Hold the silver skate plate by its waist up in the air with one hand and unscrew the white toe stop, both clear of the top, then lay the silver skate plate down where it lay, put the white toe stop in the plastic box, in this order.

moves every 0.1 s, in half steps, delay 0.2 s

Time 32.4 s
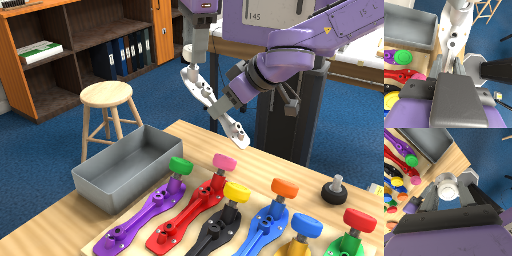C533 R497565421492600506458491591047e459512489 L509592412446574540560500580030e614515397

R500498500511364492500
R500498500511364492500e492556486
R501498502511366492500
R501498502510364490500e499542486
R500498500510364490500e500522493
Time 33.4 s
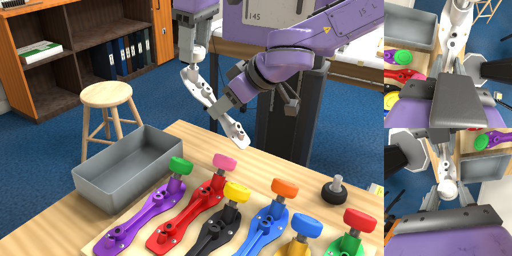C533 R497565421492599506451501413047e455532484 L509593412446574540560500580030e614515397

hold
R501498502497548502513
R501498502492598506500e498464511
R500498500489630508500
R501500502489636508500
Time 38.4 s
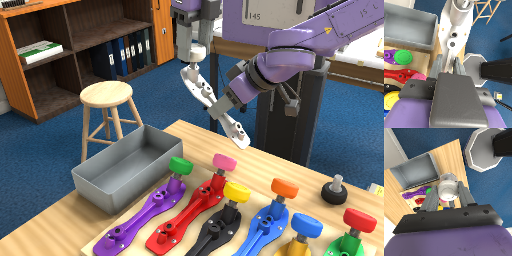C533 R497564421492599506563501577048e466500493 L509592412446574540560500580030e614515397

R503498500511364492500
R501498502511364492500e477556485
R501498502511364492500
R501498502510364490500e483558483
R501498502510364490500
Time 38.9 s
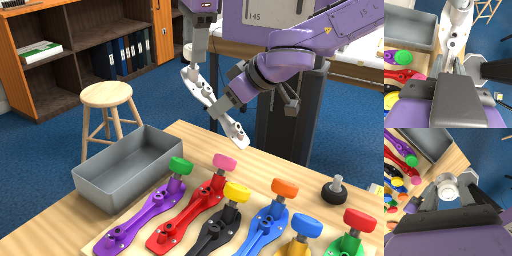C533 R497564421492599506459491591048e459512489 L509592412446574540560500580030e614515397

R501498502510364490500e488560484
R501498502510366490500
R501498502510366490500
R500498500510366490500
R500496500510364490500e501520492
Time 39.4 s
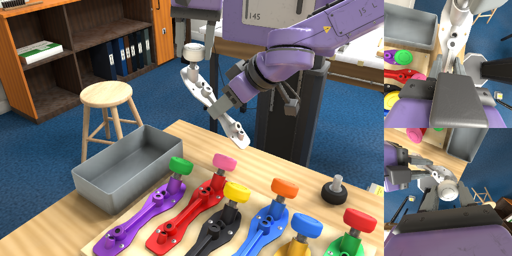C533 R497564421492599506400492502048e456526485 L509592412446574540560500580030e614515398

R502496499510364490500e500510497
R503496500510372493500
R501498502506414495500
R501498502503460498500
hold
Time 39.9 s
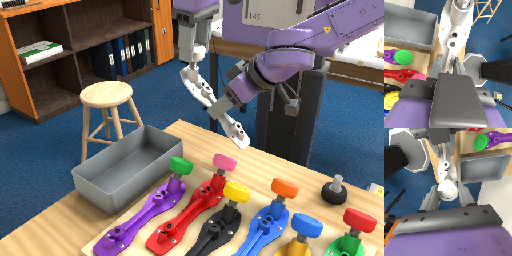C533 R497564420491599506451501413048e456532484 L509592412446574540559500580030e614515397

hold
hold
R501500502
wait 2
R500498500
R500498500500502500513
R500498500497536502500
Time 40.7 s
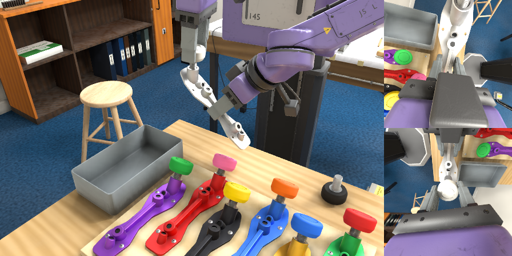C533 R497565421492599506459502409048e456534483 L509593412446574540560500580030e614515397

R501498502494584505500
R501498502490620507500e499452516
R501498502490632507500
R498498501489634508500
R498498501489636508500e506446518
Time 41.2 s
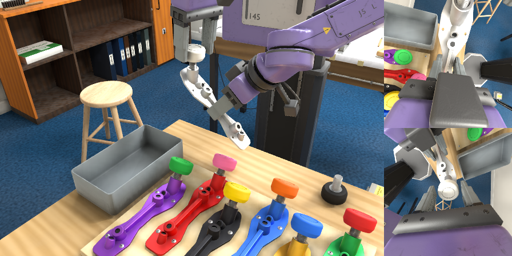C533 R497564421492599506417497444061e456528485 L509593412446574540560500580030e614515397

R500498500489636508500
R501500502489634508500
R500500500489634508500e517448517
R501500502489634508500
R501498502489636508500e523452515
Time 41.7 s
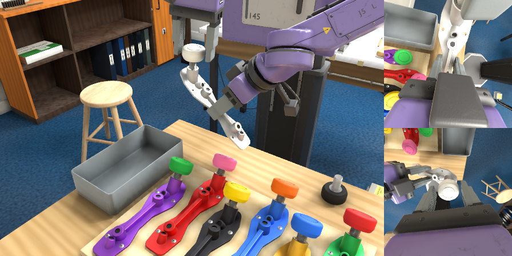C533 R497564421492599506414490550061e458514489 L509593412446574540560500580030e614515397

R500498500489636508500
R500500500489636508500
R500500500489634508500e535448514
R501498502489634508500
R501498502490634507500e541454512
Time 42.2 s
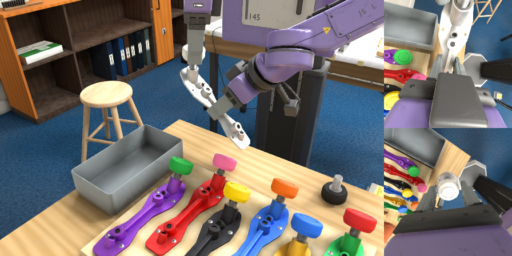C533 R497565421492600506508495599061e464502492 L509593412446574540560500580030e614515398

R498498501490636507500
R498500501489636508500e550458510
R500500500489636508500
R501500502489634508500
R500498500490634507500e564464505
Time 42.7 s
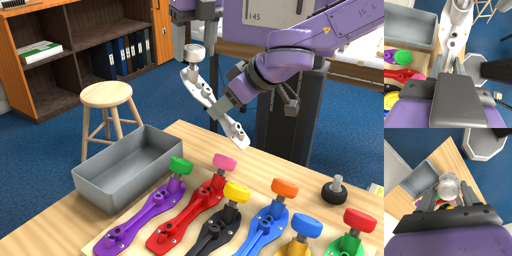C533 R497565421492600506593505536061e475491495 L509593412446574540560500580030e614515397

R500498500490634507500
R500498500489636508500
R500500500489636508500e572478504
R501500502489634508500
R501500502489634508500e563490498
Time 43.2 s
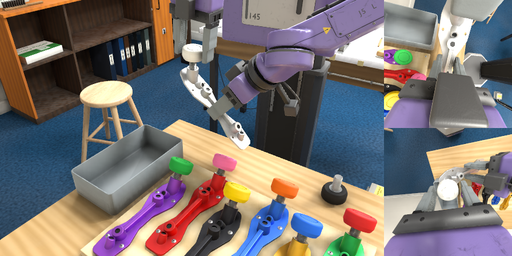C533 R497565421492600506573510432061e491482496 L509593412446574540560500580030e614515397

R500498500489634508500e539494499
R500498500490634507500e522498499
R500500500492600506500e509500498
R498500501495552504500
hold
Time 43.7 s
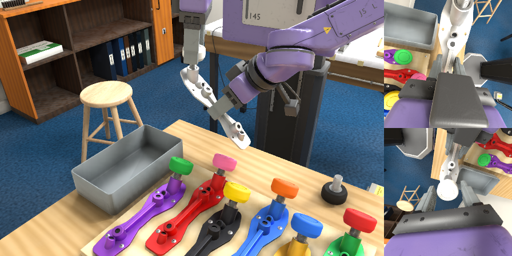C533 R497564421492600506472504404061e503480496 L509593412446574540560500580030e614515397

hold
hold
R501500502505450496483
R501500502508400494500
R500498500511370492500e426514500
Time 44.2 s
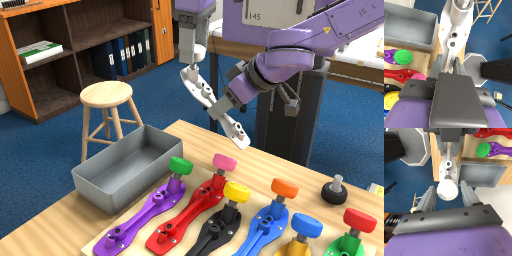C533 R497564421492600506461502408058e504480496 L509593412446574540560500580030e614515397

R500498500511364492500
R500498500510364490495
R501498502510364490500e424528499
R503496500511366492500
R503496500511366492500e430540492
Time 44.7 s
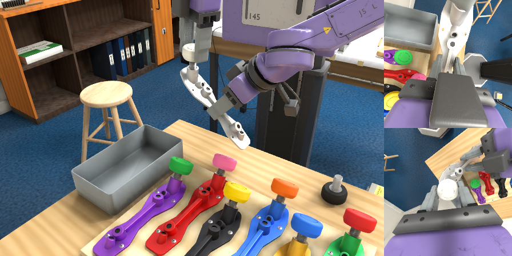C533 R497564421492600506561509421048e489483496 L509593412446574540560500580030e614515397

R500498500513366490500
R500498500512364489500
R501498502512364489500e443548490
R501498502510364490500
R501498502510366490500e452552488
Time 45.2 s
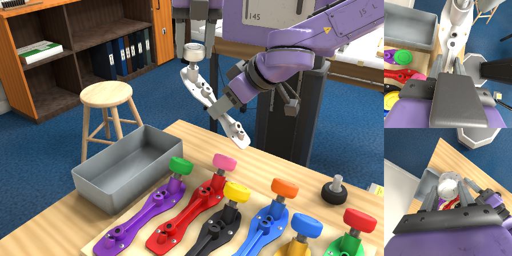C533 R497564420492599506598507521048e474492495 L509592412446574540560500580030e614515397

R501498502511366492500
R501498502511366492500e462554486
R501498502511364492500
R501498502513364490500e471556484
R500498500513364490500
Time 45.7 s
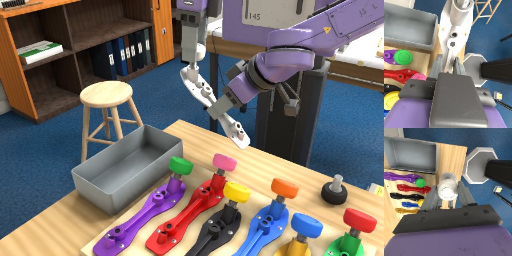C533 R497564421492600505524497597048e463503492 L509592412446574540560500580030e614515397

R500498500511364492500e478556484
R501498502511366492500
R501498502511366492500e485554486
R501498502511366492500
R500498500511364492500e491560484
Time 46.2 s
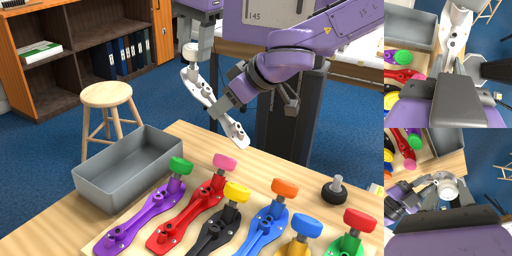C533 R497564421492599506424490564048e457516488 L509592412446574540560500580030e614515397

R500498500511364492500
R500498500511364492500
R501498502511366492500e498526494
R501498502510364490500
R501498502511372492500
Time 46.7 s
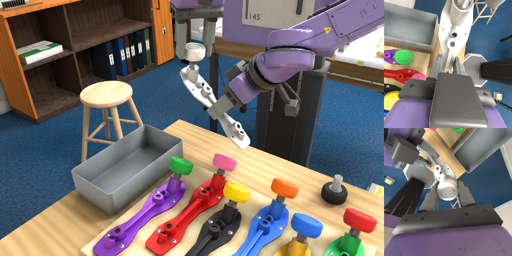C533 R497564421492599506409495458048e455529485 L509593412446574540559500580030e614515397

R503498500508414494500
R502498499503462498500
hold
R501498502
hold
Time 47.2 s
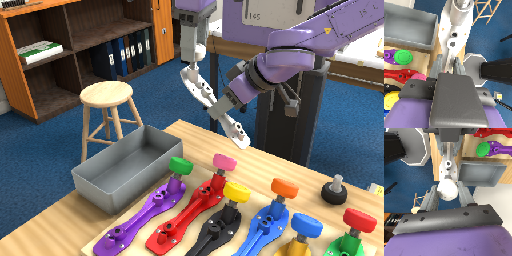C533 R497564420491599506459502409047e456535483 L509593412446574540560500580030e614515397

R501498502499508498513
R501498502496548501500
R500500500494596505500
R500500500490626507500e499450516
R500498500489634508500
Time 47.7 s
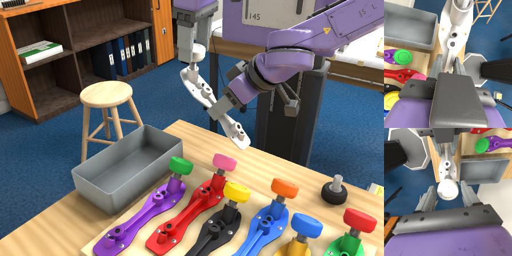C533 R497564421492600506442500418060e456533483 L509593412446574540560500580030e614515397

R501498502489634508500e503448518
R498498501489636508500
R498500501489636508500
R500500500489636508500e513448515
R501500502489634508500
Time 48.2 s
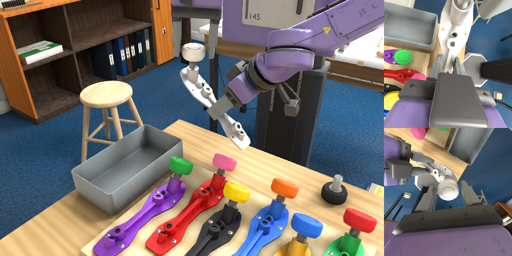C533 R497564421492599506401491515061e456521487 L509593412446574540560500580030e614515397

R501500502490634507500
R501498502490634507500e523448515
R500498500489636508500
R500500500489636508500
R500500500489636508500e533450515
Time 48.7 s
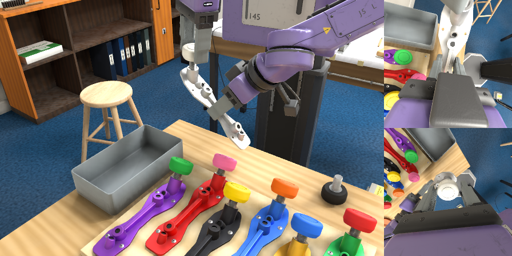C533 R497564421493600506470492595061e461507491 L509593412446574540560500580030e614515397

R501498502489634508500
R501498502490634507500e540454513
R500500500490634507500
R500500500489636508500e550456510
R498500501489636508500
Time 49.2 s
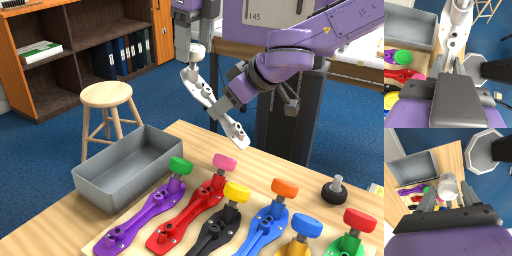C533 R497564421493600506573501568061e469495494 L509593412446574540560500580030e614515397

R500498503489636508500
R501498502490634507500e565464507
R500498500490634507500
R500500500490634507500e567474503
R500498500489636508500
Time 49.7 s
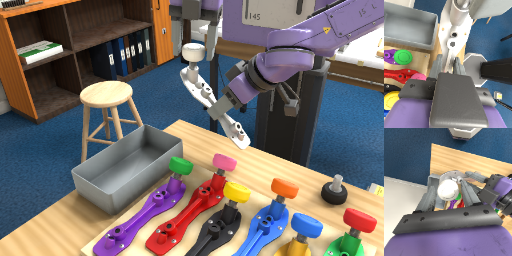C533 R497564421492600506593509464061e483485496 L509593412446574540560500580030e614515397

R500498500489636508500
R500498500489634508500e572486499
R500500500489634508500e543494498
R501500502490626507500e519498499
R500500500494586505500
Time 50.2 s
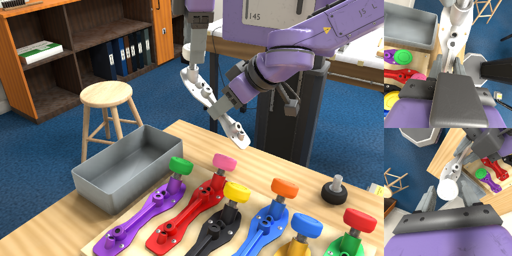C533 R497564421492600505508506400061e501480496 L509593412446574540560500580030e614515397

hold
hold
R501500502500500500500
hold
hold
hold
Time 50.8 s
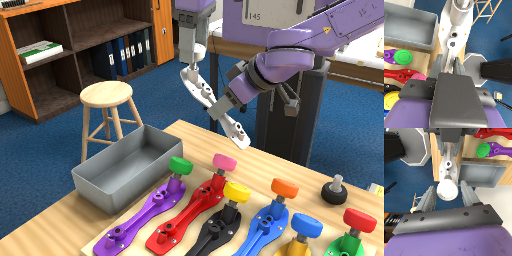C533 R497564421492600506460502408060e504480496 L509593412446574540560500580030e614515397

R501498502503450498483
R501498502508402494500e440508502
R500498500510370493500
R498500501511366492500
R498498501511364492500e422524498
R501498502511364492495
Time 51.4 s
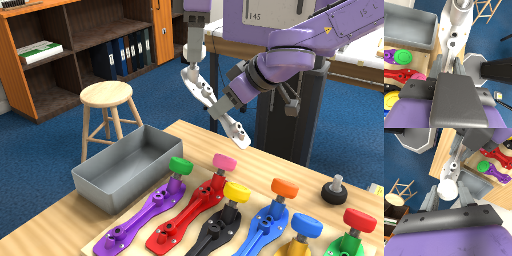C533 R497564421492600506510506401047e496481496 L509593412446574540560500580030e614515397

R501498502510364490500
R501498502510366490500e432538493
R500496500511366492500
R500496500511364492500e440548490
R501498502513364490500
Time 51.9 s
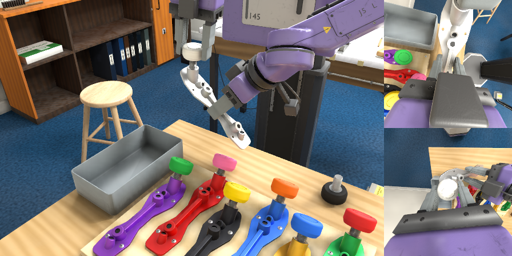C533 R497564421492600505594509466047e479487496 L509593412446574540560500580030e614515397

R501498502513364490500e447552489
R501498502511366492500
R501498502510366490500e458552486
R501498502511366492500
R501498502513364490500e467556485
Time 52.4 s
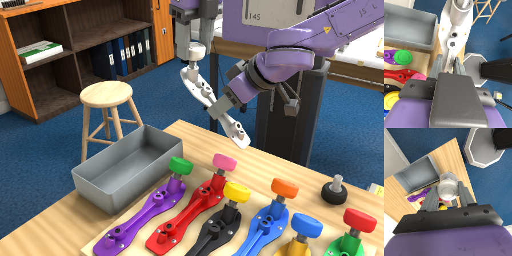C533 R497564421492600505572502570047e466499493 L509592412446574540560500580030e614515397

R501498502511364492500
R500498500513364490500e474558485
R500498500511364492500
R501498502511366492500e483556483
R501498502511366492500
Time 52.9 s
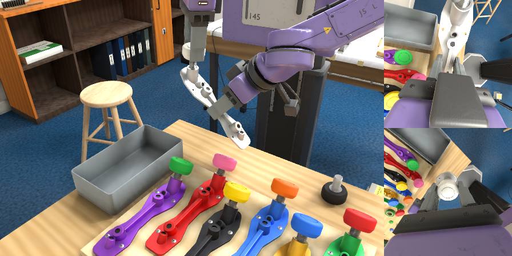C533 R497564421492600505469492595047e459511490 L509592412446574540560500580030e614515397

R501498502511364492500e488558484
R501498502511364492500
R501498502511364492500
R500498500511366492500
R500498500511366492500e498528494
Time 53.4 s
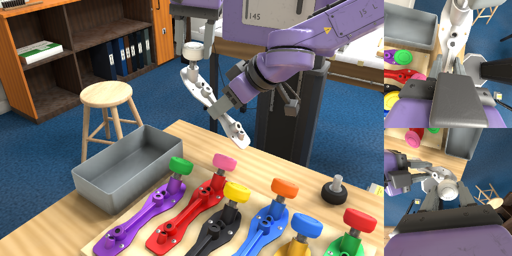C533 R497564421492600506401491513047e456525486 L509593412446574540560500580030e614515397

R500498500511366492500e499520496
R501498502510372493500e501518494
R501498502506412495500
hold
hold
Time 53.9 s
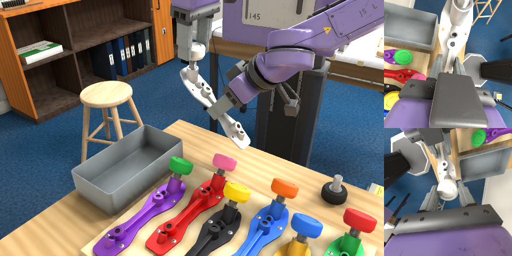C533 R497564421492600506443500418047e455532484 L509593412446574540559500580030e614515397

hold
R501498502497550502513
R501498502494598505500
R500498500490630507500
R501498502489636508500e503446518
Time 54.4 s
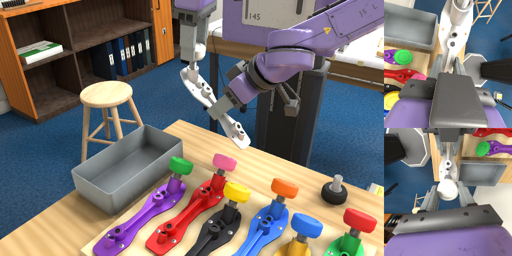C533 R497564421492599506451501413055e455532484 L509593412446574540560500580030e614515397

R500498500489636508500
R500500500489634508500
R498500501489634508500e511446519
R501500502489636508500
R501500502489636508500e517450517
